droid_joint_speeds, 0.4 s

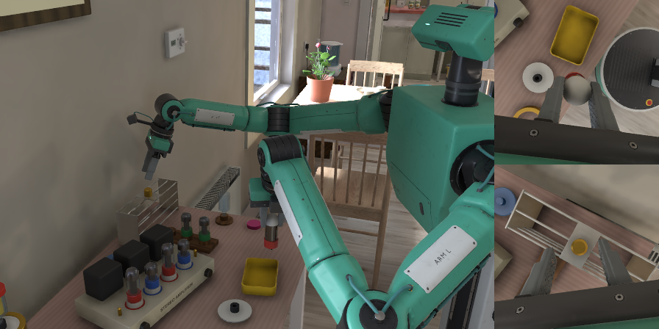R joints 70 38 -53 67 -117 84 9, 800 -362 188, 36 8 -93, 20 -98 -1, 50. L joints 66 31 -54 117 -95 99 -13, 493 57 240, -1 -35 -94, -100 2 0, 28. Torso joints 632. Base. Camera 677 1036 806, -12 -91 -40, -99 12 1

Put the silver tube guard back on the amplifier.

[-0.12, -0.01, 0.04, 0.00, -0.06, -0.07, -0.01, 0.54, 0.00, 0.00, 0.00, 0.00, 0.00, 0.00, 0.00, 1.00, -0.002, 0.000, 0.000, 0.000]
